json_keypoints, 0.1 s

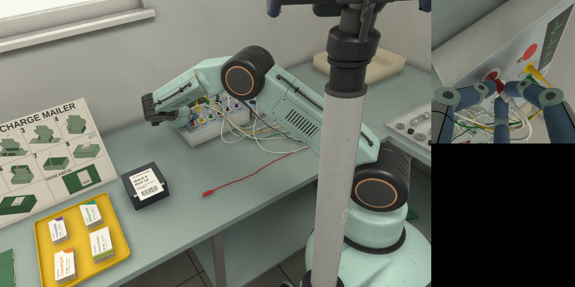R 619 161 107, 41 -61 -68, 42 -53 73, 12, tips 0 -18 147, 11 4 145, -11 4 145. Base. Camera -252 528 785, 67 -36 -65, -52 -85 -6
{"arm": {"points": [570.5, 235.1, 188.6, 612.4, 169.7, 95.7, 625.8, 152.9, 119.0], "thumb": [0.0, -17.8, 146.6], "index": [11.3, 3.7, 144.8], "middle": [-11.3, 3.9, 145.2]}, "base": [0.0, 0.0, 0.000]}

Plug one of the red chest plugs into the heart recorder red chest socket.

{"arm": {"points": [570.6, 235.1, 182.7, 614.8, 166.6, 94.0, 623.3, 156.0, 108.7], "thumb": [0.0, -18.2, 146.9], "index": [-2.6, 0.7, 138.0], "middle": [2.6, 1.9, 138.8]}, "base": [0.0, -0.1, 0.000]}
